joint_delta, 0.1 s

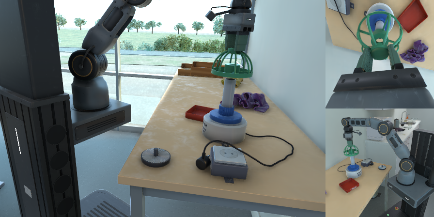R joints 61 30 62 0 88 -29, 312 -463 331, 0 0 -100, 53 85 -1, 41. Torso joints 478. Base. Camera -480 -734 382, 77 55 -33, 59 -81 4

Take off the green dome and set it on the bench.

R500504466500531500490 B500500500
